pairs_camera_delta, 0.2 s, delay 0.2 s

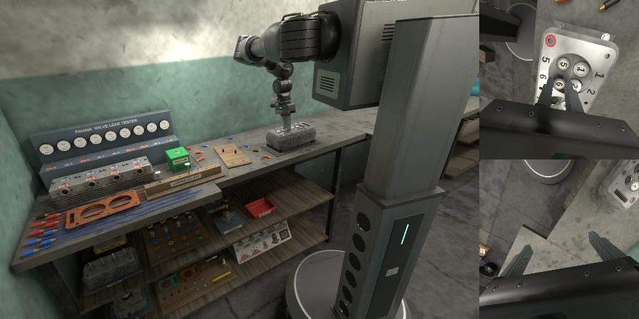R 588 -377 1185, 6 89 45, -97 -6 25, 110. L 245 -165 1236, 17 95 28, -46 -17 87, 22. Base. Camera 1341, -6 -89 -45

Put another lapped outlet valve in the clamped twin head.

R: position x=+0 y=+0 z=+0 | L: position x=+1 y=+5 z=+1 rotation rx=+0.1 ry=+0.1 rz=+0.2 grip=+15 | base forward=+0 left=+0 turn_left=+0.0
